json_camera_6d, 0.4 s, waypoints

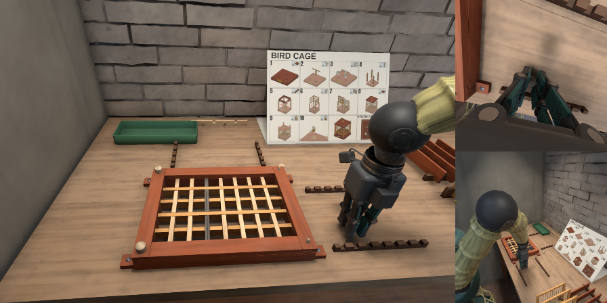R 267 152 538, -4 83 56, 100 -1 9, 13. Camera 450, 4 -82 -57
{"arm": {"position": [0.267, 0.152, 0.538], "rotation": [-0.081, -0.563, 0.822, 0.996, -0.010, 0.091], "gripper": 0.013}}

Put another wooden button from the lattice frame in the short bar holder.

{"arm": {"position": [0.267, 0.164, 0.546], "rotation": [-0.082, -0.566, 0.820, 0.996, -0.011, 0.091], "gripper": 0.000}}
